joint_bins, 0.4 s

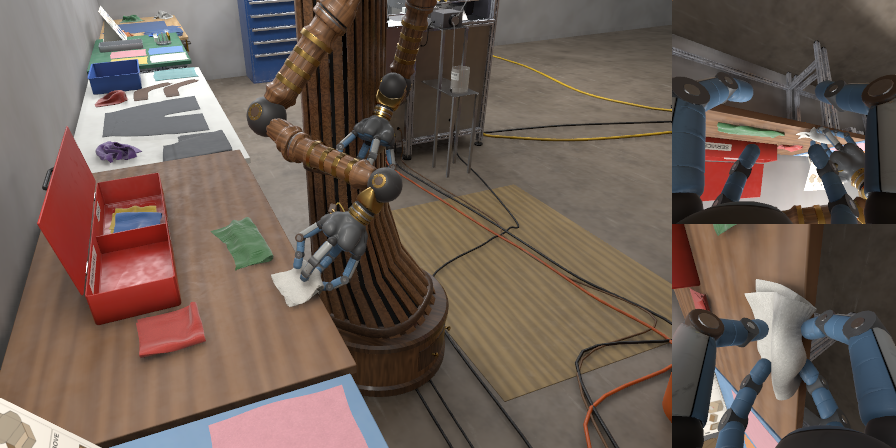R joints -34 -44 50 114 -6 -106 -17, 118 -673 878, -47 -51 -72, 86 -10 -49, 54, tips 0 -37 177, 39 1 177, 0 36 177, -34 0 176. L joints -32 -20 -45 126 4 -80 -76, 56 -262 959, -13 -58 -81, 81 41 -42, 99, tips 0 60 179, 59 0 179, 0 -59 179, -60 0 179. Torso joints 531. Base. Camera 654 -1505 1599, -42 75 -51, 88 47 -3

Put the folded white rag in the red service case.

128 128 128 129 128 127 128 63 128 131 130 125 128 129 128 125 129 131 128 130 128 128 128 128 128 128 128 130 128 128 128 128 128 128 128 128 128 128 128 128 128 128 128 128
